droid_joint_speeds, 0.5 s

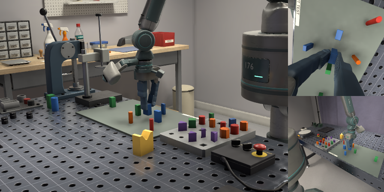R joints 13 61 96 0 22 65, 576 -126 59, 0 0 -100, 98 22 0, 17. Torso joints 404. Base. Camera 1148 1090 425, -41 -88 -24, -90 43 -4

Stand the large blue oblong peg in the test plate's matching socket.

[-0.15, -0.32, 0.40, 0.01, -0.09, 0.01, 1.00, 0.000, 0.000, 0.000, 0.000]
